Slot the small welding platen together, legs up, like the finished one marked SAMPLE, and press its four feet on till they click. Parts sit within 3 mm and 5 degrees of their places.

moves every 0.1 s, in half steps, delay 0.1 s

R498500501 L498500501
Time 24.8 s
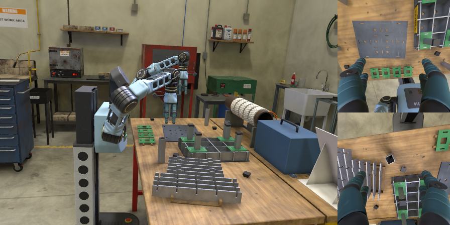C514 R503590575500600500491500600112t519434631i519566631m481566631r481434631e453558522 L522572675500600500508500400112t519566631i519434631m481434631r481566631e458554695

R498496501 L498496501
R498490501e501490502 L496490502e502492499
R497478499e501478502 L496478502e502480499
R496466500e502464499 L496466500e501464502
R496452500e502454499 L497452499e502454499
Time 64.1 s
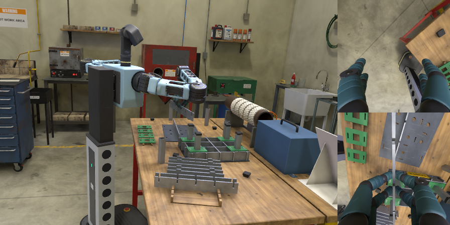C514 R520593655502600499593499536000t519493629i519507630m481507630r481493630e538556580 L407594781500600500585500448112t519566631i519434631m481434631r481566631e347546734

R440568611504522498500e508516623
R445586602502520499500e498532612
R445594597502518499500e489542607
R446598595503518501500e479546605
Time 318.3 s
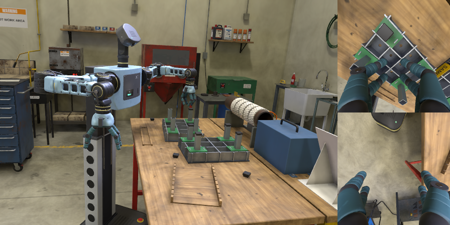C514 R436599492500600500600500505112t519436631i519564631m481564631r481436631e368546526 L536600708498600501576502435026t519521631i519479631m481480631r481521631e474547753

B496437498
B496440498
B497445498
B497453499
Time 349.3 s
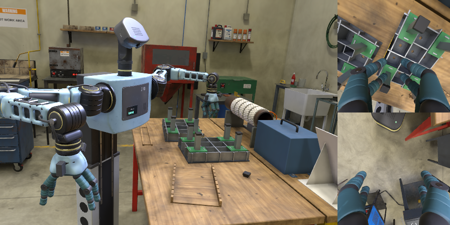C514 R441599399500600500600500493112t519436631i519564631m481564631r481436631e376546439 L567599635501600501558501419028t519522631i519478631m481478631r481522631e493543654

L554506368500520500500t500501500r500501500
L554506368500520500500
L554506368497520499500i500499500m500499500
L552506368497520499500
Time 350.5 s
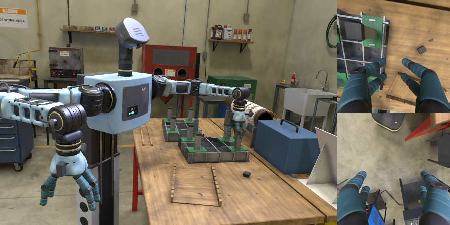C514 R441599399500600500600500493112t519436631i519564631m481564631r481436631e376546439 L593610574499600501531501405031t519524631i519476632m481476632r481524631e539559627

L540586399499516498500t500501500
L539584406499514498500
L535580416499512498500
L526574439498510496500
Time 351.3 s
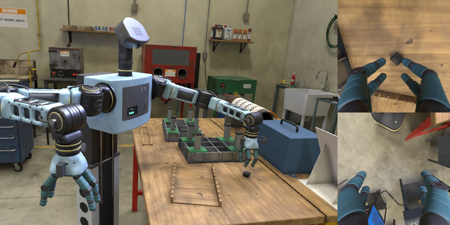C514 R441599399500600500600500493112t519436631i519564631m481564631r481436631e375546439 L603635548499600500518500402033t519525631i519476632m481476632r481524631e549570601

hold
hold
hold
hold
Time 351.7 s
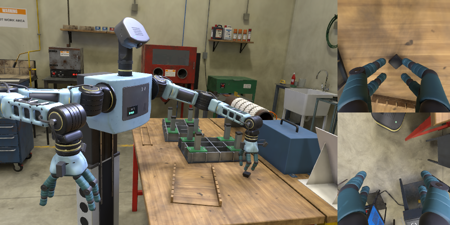C514 R441599399500600500600500493112t519436631i519564631m481564631r481436631e375546439 L603638547500600500518500402033t519525631i519476632m481476632r481524631e549571600

hold
hold
L500498504
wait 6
L501512497500502500500
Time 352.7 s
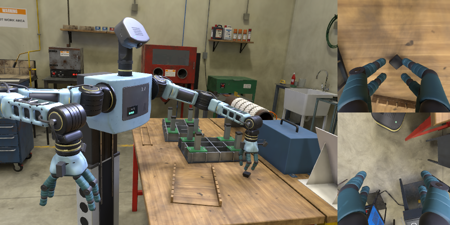C514 R441599399500600500600500493112t519436631i519564631m481564631r481436631e375546439 L603638548500600500518500402033t519525631i519476632m481476632r481524631e549571600

L502526495500504500500
L503538492
L501542493t500494500i500506500m500506500r500494500
L501540497
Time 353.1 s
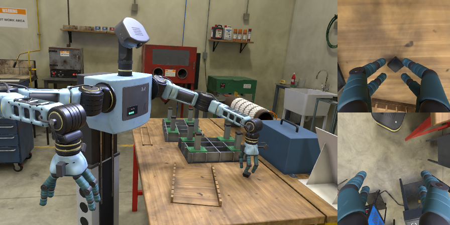C514 R441599399500600500600500493112t519436631i519564631m481564631r481436631e375546439 L604642547499600500516500401033t519525631i519476632m481476632r481524631e549572598

L500536500t500494500i500506500m500506500
L499524503t500494500i500506500m500506500r500494500
Lt500494500i500506500m500506500r500495500
Lt500494500i500506500m500506500r500494500
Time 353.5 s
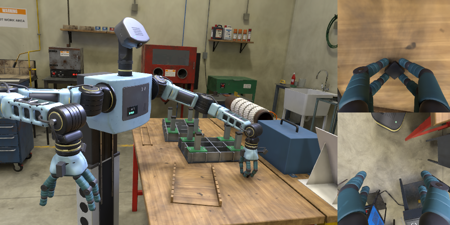C514 R441599399500600500600500493112t519436631i519564631m481564631r481436631e375546439 L604648546499600500516500401017t519517631i519483632m481483632r481517631e549574596

Lt500494500i500506500m500506500r500494500
Lt500499500i500506500m500501500r500494500
Lt500489495i500517492m500517492r500484493
Lt500479488i500531481m500532481r500470482
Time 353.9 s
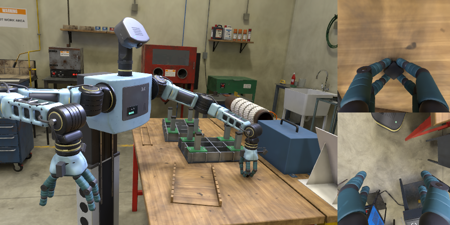C514 R441599399500600500600500493112t519436631i519564631m481564631r481436631e375546439 L604648546500600500516500401010t519513632i519487632m481486632r481513632e549575596

Lt500472482i500539469m500541469r500461470
Lt499474484i500538471m500539471r500463472
L498496501m500535474
L497480504m500533475
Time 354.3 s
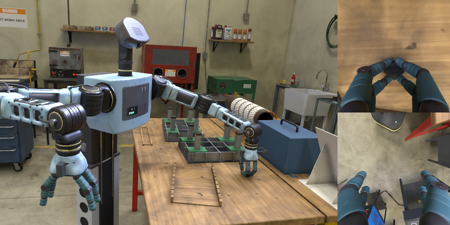C514 R441599399500600500600500493112t519436631i519564631m481564631r481436631e375546439 L604648546500600500516500401004t521509629i519490631m481492629r481511631e549575596

L496462506m500534475
L491436522500498500500
L483416539500494500500
L472404562500490500500
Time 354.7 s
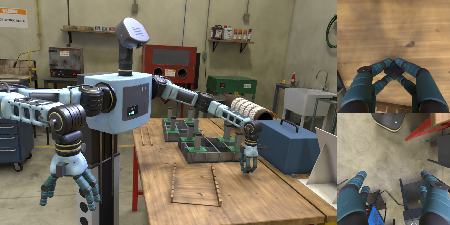C514 R441599399500600500600500493112t519436631i519564631m481564631r481436631e375546439 L604642548500600500517500401004t521509629i519490631m481491630r481511631e549573598

L462398583500486500500
L457398596500484500500
L455398601501484502500
L455400601501484502500
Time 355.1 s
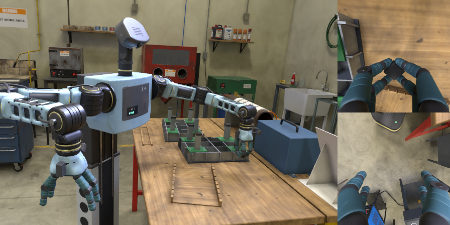C514 R441599399500600500600500493112t519436631i519564631m481564631r481436631e375546439 L598626560501600500524499403004t521509629i519490631m481491630r481511631e546566614

L455398599502484504500t497476486i501538471m501534475r501463472
L454400602501484502500
L453404605501482502500
L448422614501482502500
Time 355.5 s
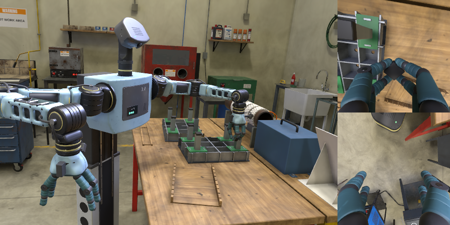C514 R441599399500600500600500493112t519436631i519564631m481564631r481436631e375546439 L591610576502600500532499405004t520510630i519490631m481491630r481511631e538559629

L444440620500480504500
L442464628499478503500
L440480633501478502500
L439490636501478502500
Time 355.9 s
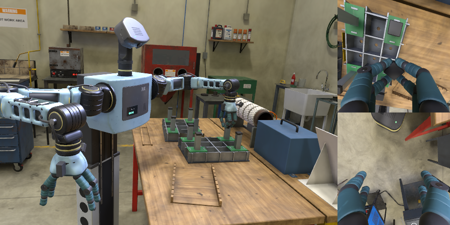C514 R441599399500600500600500493112t519436631i519564631m481564631r481436631e376546439 L583601595501600500543499410004t520510630i519490631m481491630r481511631e525552642

L437494637501478502500e389466551
L437494637501478502500i501538470m501534475r501463471
L437494637501478502500
L437496637501478502500i501538470m501534475r501463471
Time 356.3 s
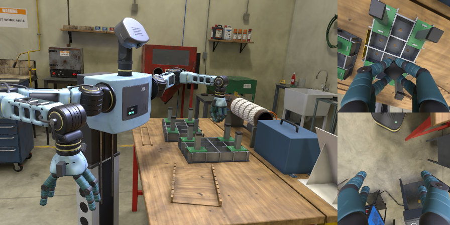C514 R441599399500600500600500493112t519436631i519564631m481564631r481436631e376546439 L573600617501600500553499415004t520510630i519490631m481491630r481511630e507546651

L439496636501478502500i501538470m501534475r501463471
L439496636500476500500i501538470m501534475r501463471e409484508
L438494634500478500500i501538470m501534475r501463471e413488504
L438496634500478500500i501538470m501534475r501463471e422490500
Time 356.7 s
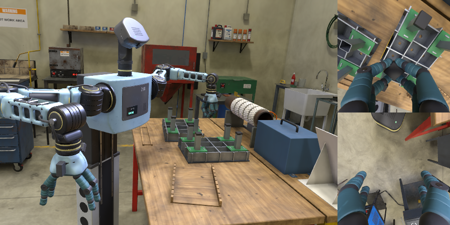C514 R441599399500600500600500493112t519436631i519564631m481564631r481436631e376546439 L564599639501600500564499423004t520510630i519490631m481491630r481511630e490542654

L440496633501478502500i501538470m501534475r501463471e437492497
L443498627503478501500i501538470m502534475r501463471e447498496
L447504616503480501500t497477486i501538470m502534475r502463471
L457518591502484499500i502538470m502534475r502463471
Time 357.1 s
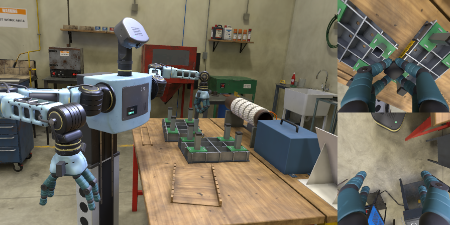C514 R440599399500600500600500493112t519436631i519564631m481564631r481436631e376546439 L554599660501600500572499431004t520510630i519490631m481491630r481511630e479541654

L469534566i502538470m502534476r502463471
L482540537503494501500i502538470m502534476r502463471
L493536519i502538470m502534476r502463471
L498524505i502538470m502534475r502463471
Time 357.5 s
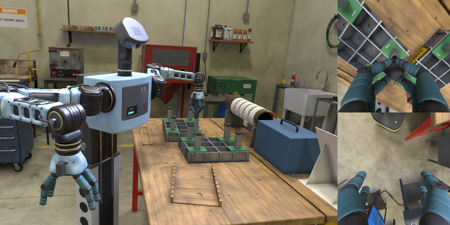C514 R440599399500600500600500493112t519436631i519564631m481564631r481436631e376546439 L549604671501600500577500436004t520510630i519490631m481491630r481511630e475542654

Li502538470m502534476r502463471
L500504500500500500500i502538470m502534476r502463471
Li502538470m502534476r502463471
Li502538470m502534476r502463471
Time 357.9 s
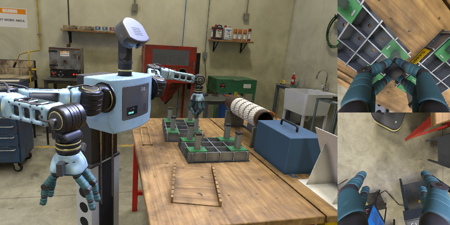C514 R441599399500600500600500493112t519436631i519564631m481564631r481436631e376546439 L549606671500600501577500436004t520510630i519490631m481491630r481511630e475542654

Lt497477487i502538470m502534476r502463471
Li502538470m502534476r502463471
Li502538470m502534476r502463471
L499500498i502538470m502534476r502463471
L500500496i502538470m502534476r502463471
Li502538470m502534476r502463471
Li502538470m502534476r502463471
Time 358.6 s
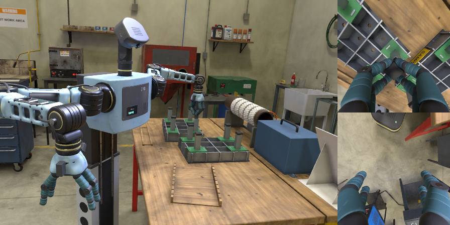C514 R441599399500600500600500493112t519436631i519564631m481564631r481436631e376546439 L549606671500600500577500436004t520510630i519490631m481491630r481511630e475542654

L500498500i502538470m502534476r502463471
Li502538470m502534476r502463471
Li502538469m502534476r502463471
Li502538469m502534476r502463471
Li502538469m502534476r502462471
Li502538470m502534476r502462471
Li502538469m502534476r502462470
Li502538469m502534476r502462470
Li502538469m502534476r502462470
Li502538469m502534476r502462470
Li502538469m502534476r502462470
Li502538469m503534476r502462470
Li502538469m503534476r502462470
Li502538469m503534476r502462470
Li502538469m503534476r502462470
Li502538469m503534476r502462470
Li502538469m503534476r502462470
Li502538469m503534476r502462470
Li502538469m503534476r502462470
Li502538469m503534476r503462470
L501504497i502538469m503534476r503462470
L505508496498502501500i503538469m503534476r503462470
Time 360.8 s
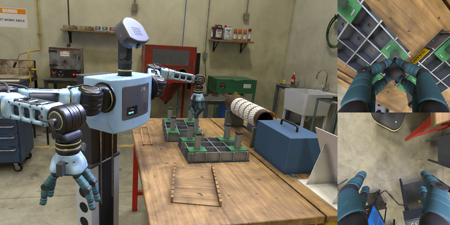C514 R441599399500600500600500493112t519436631i519564631m481564631r481436631e376546439 L549606671500600500577500436004t520510630i519490631m481491630r481511630e475542654

L506514495i503538469m503534476r503462470
L505516496i503538469m503534476r503462470
L504518498500502500500i503538468m503534476r503462469
L502520499i503538468m503534476r503462469
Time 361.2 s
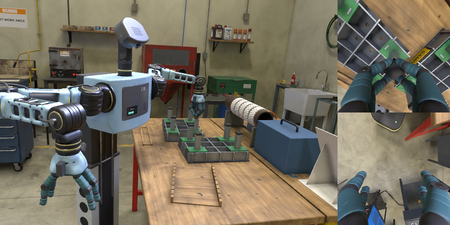C514 R441599399500600500600500493112t519436631i519564631m481564631r481436631e376546439 L550608670500600500576500435004t520510630i519490631m481491630r481511630e476542654

L500520500i503538468m503534476r503462469
L499520498i503538469m503534477r503462470
L500516500i503538469m503534476r503462470
L500514500i503538469m503534476r503462470
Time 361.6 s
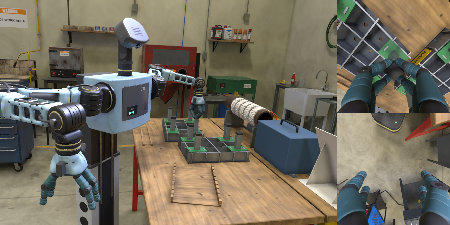C514 R441599399500600500600500493112t519436631i519564631m481564631r481436631e376546439 L550611670500600500576500435004t520510630i519490630m481491630r481511630e477543654

L500514500i503538469m503534476r503462470
L500514500t497477488i503538469m503534476r503462470
L497514499i503538469m503534476r503462470
Li503538469m503534476r503462470
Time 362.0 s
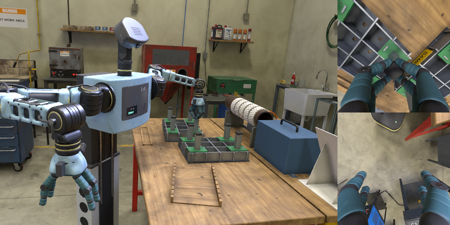C514 R440599399500600500600500493112t519436631i519564631m481564631r481436631e376546439 L550613670501600500576500435004t520510630i519490630m481491630r481511630e477543654

Li503538469m503534476r503462470
Lt497477487i503538469m503534476r503462469
Li503538469m503534476r503462469
Li503538469m503534476r503462469
L501506502i503538469m503534476r503462469
L501512502i503538469m503534476r503462469
L501518502i503538469m503534476r503462469
L501522502i503538469m503534476r503462469
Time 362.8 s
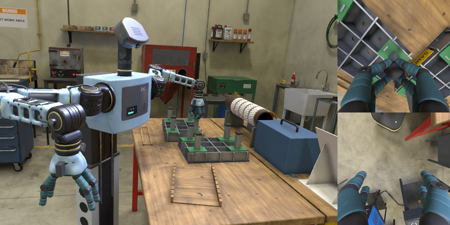C514 R440599399500600500600500493112t519436631i519564631m481564631r481436631e376546439 L550614670500600500576500435004t519510630i519490630m481491630r481511630e477543654

L501524502i503538469m503534476r503462469
L503524501t499475484i500537472m500536472r500464473
hold
L501516502e501512502
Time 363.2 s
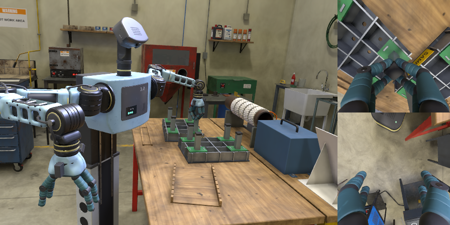C514 R440600398500600501600500493112t519436631i519564631m481564631r481436631e376546439 L550614670501600500576500435004t520510630i519490630m481491630r481511630e478543654

L502508504
L504504503
L503502501
hold
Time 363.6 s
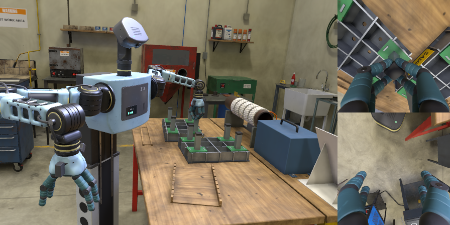C514 R440599399500600500600500493112t519436631i519564631m481564631r481436631e376546439 L550614670500600500575500434004t520510629i519490630m481492629r481511630e477544654

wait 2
L500500500t499487494i500521489m500520489r500479489
L500498500t500501500i500501500m500500499r500499500
Lt500502500i500498500m500498500r500502500
L502496499t500501500i500500499m500499500r500500499
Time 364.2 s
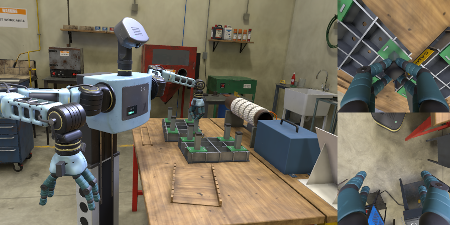C514 R440599399500600500600500493112t519436631i519564631m481564631r481436631e376546439 L550614670500600500576500434007t521511630i519488631m481490630r481513631e477544654

L502486499t500501500i500498500m500498500r500502500
L502470495i500500499m500500499r500500499
L503452483t499512500i500488500m500487500r500511500
L505442469t498510501i500491500m500490501r500508500
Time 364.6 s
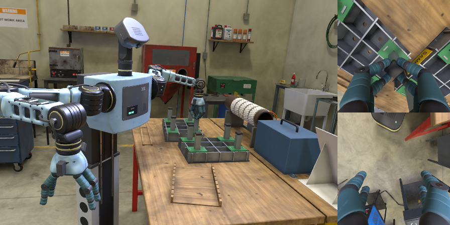C514 R441599399500600500600500493112t519436631i519564631m481564631r481436631e376546439 L550611670500600500576500435012t521514630i519486631m481487630r481515631e477543654

L510444451t498513501i500486500m500485501r500513500
L513450438t499506501i500493500m500492501r500506500
L516458428t499507500i500493500m500492500r500507500
L517462421t500506500i500494500m500494500r500506500e512500501
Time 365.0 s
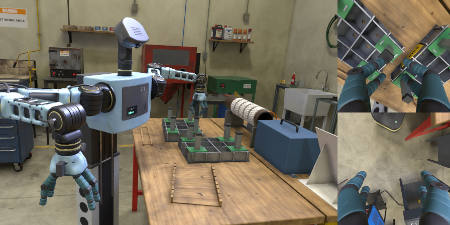C514 R440599399500600500600500493112t519436631i519564631m481564631r481436631e376546439 L552602662500600500576500435037t519527631i519473631m481474631r481526631e476541654

L518464418t500505500m500494500r500506500
L518464418498500501500t500505500i500494500m500494500r500506500
L518464418t500504500r500505500
L517464419t500505500i500495500m500495500r500505500
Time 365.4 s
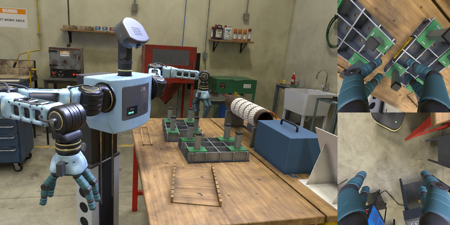C514 R441599399500600500600500493112t519436631i519564631m481564631r481436631e376546439 L555596647500600500576500435051t519534631i519467631m481466631r481533631e479540654

L516468423
L515472433t500503500i500496500m500497500r500503500
L512478446m500498500
L508482461
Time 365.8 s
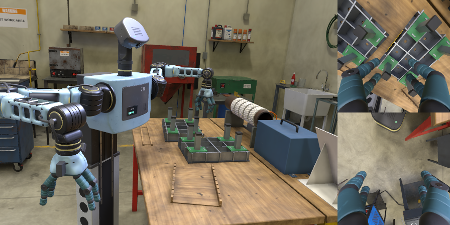C514 R441599399500600500600500493112t519436631i519564631m481564631r481436631e376546439 L558591637500600500576500435058t519537631i519463631m481463631r481537631e483540654

L504490476
hold
hold
hold
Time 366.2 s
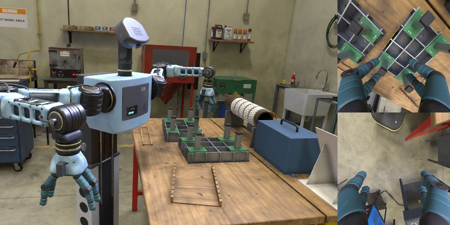C514 R441599399500600500600500493112t519436631i519564631m481564631r481436631e376546439 L558590633500600500576500435060t519538631i519462631m481463631r481537631e485540654

hold
hold
hold
hold
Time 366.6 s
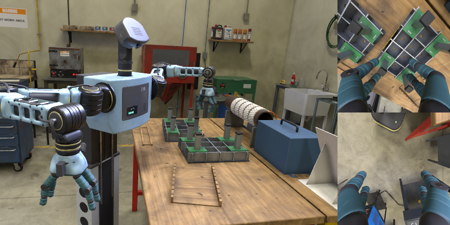C514 R441599399500600500600500493112t519436631i519564631m481564631r481436631e376546439 L558590633500600500576500435060t519538631i519462631m481463631r481537631e485540654

hold
hold
hold
hold
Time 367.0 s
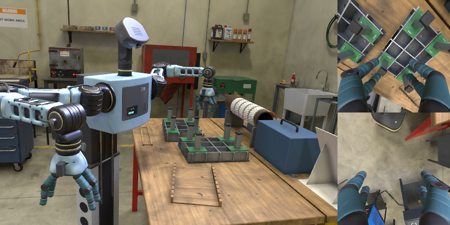C514 R441599399500600500600500493112t519436631i519564631m481564631r481436631e376546439 L558590633500600500576500435060t519538631i519462631m481463631r481537631e485540654

done
